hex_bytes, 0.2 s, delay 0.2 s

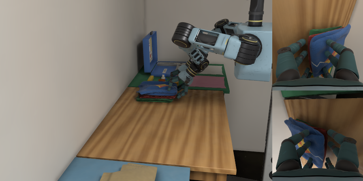R 211 565 1740, -63 78 5, 77 63 -10, 46, tips 19 -29 131, 19 33 131, -19 37 131, -19 -28 131. L 195 566 1621, -62 77 11, -77 -63 10, 51, tips 19 29 131, 19 -38 131, -19 -38 131, -19 28 131. Base. Camera 624, -1 33 95, 100 3 0

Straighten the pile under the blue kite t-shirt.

80A81A7B07668097FE8B08007F28008008017FD8008018018007F08007FB7EC7B088D7FB7FA8C88008118008008008008007F2800800811800800800800
